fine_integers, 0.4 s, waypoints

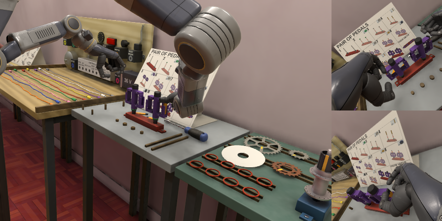R 464 -119 130, 6 95 -32, 100 -6 1, 9, tips 17 29 107, 18 64 108, 7 44 73, -10 41 65, -21 39 58. L 391 93 173, 16 -19 -97, -95 25 -21, 12, tips 17 -28 106, 18 -66 107, 6 -44 74, -10 -40 66, -22 -39 60. Base. Camera -272 -741 390, 73 61 -30, 66 -74 9
46387,-11939,13011,-14938,-14180,-10874,941,1741,2940,10664,1753,6404,10811,653,4357,7263,-958,4062,6504,-2137,3872,5827,39147,9252,17301,-18707,24708,-3891,1225,1713,-2764,10625,1758,-6627,10736,633,-4352,7417,-990,-3997,6608,-2162,-3910,5965,0,0,0

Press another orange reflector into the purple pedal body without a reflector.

46387,-12113,13403,-16873,-16008,-9029,193,1742,3440,10664,1853,5904,10811,651,4366,7307,-964,4080,6534,-2123,3900,5900,39138,9247,17304,-18715,24729,-3928,1241,1813,-2654,10632,1769,-6708,10738,632,-4363,7359,-992,-4000,6623,-2128,-3906,5932,-8,3,1
